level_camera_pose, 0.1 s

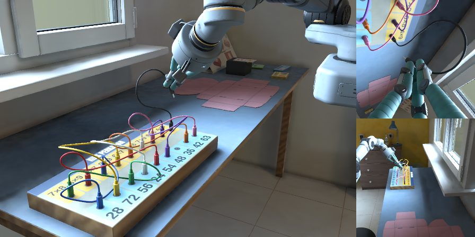R -17 227 880, -35 66 66, -89 -3 -45, 7. Camera 430, 0 35 94, 100 0 0
R496557470465566566411497455007

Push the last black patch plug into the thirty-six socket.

R498558460466564569406476476000
